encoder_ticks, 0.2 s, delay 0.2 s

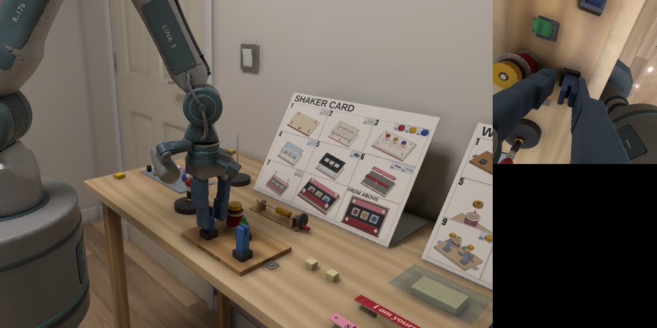R joints 18 25 131 0 24 -126, 412 -124 852, 0 0 -100, -95 -32 0, 28. Torso joints 148. Base. Camera 177 -872 1245, 38 87 -32, 92 -40 2
2252,2331,3533,2044,2324,612,28,148,0,0,2048

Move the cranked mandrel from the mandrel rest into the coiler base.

2242,2273,3487,2045,2428,621,32,148,0,0,2048
